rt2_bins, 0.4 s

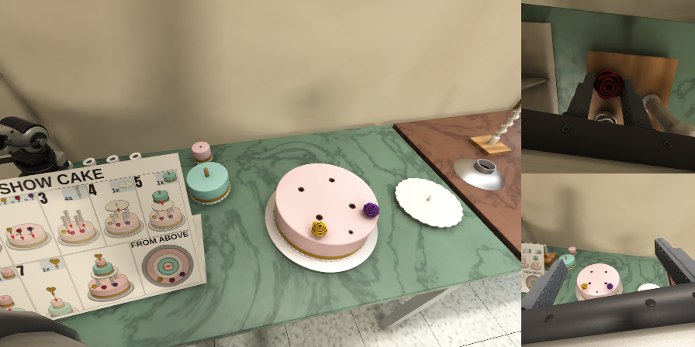R 259 -308 556, 76 63 -16, 65 -73 22, 110. L 323 641 74, -8 23 -97, 93 36 0, 32. Base. Head 18 46. Camera 117 25 572, 66 21 -72, 31 -95 0

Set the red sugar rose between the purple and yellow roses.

0 128 128 128 128 128 128 0 130 125 170 127 127 121 196 128 128 128 128 128
